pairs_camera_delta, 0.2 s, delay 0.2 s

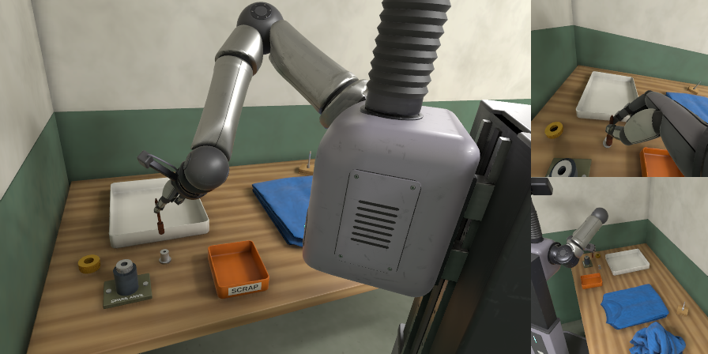R -212 58 680, -64 69 34, 4 -42 91, 0, tips 13 30 104, 14 45 106, 5 38 56, -8 35 50. Base. Camera 526, 7 -90 -43

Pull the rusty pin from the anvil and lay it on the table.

position x=+66 y=-17 z=+77 rotation rx=-3.8 ry=+27.5 rz=+4.5 thumb thumb_x=+1 thumb_y=+7 thumb_z=-2 index index_x=+1 index_y=-8 index_z=-3 middle middle_x=+0 middle_y=+0 middle_z=-2 ring ring_x=+0 ring_y=+0 ring_z=-1 | base forward=+0 left=+0 turn_left=+0.0
